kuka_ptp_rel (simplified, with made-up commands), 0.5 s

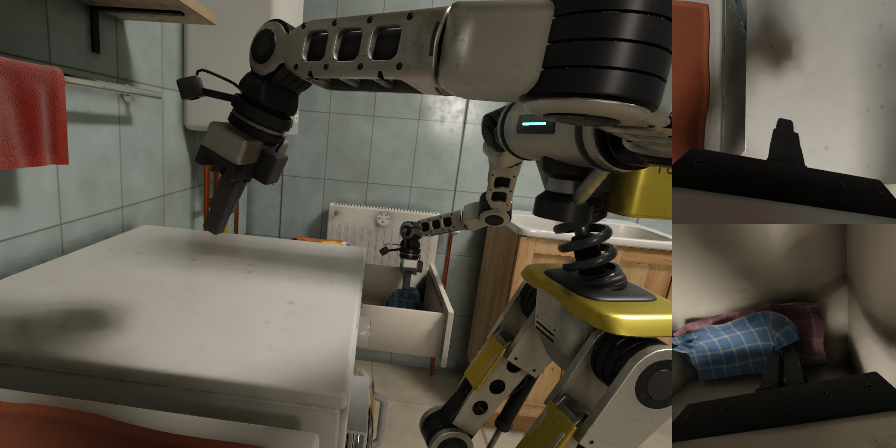R joints 152 142 -147 64 -122 73 -39, 135 -576 619, 2 16 -99, -16 -97 -16, 4. L joints 96 39 -93 83 -95 71 24, 590 183 1001, 37 -14 -92, -36 -93 0, 0. Torso joints 405. Base. Camera 486 688 1120, -8 -97 -22, -99 7 8

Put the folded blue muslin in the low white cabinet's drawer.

R: PTP_REL {A1 0.92, A2 1.60, A3 0.02, A4 0.24, A5 -5.65, A6 -3.09, A7 1.35}
R: GRIP(0.0)
L: GRIP(0.2)
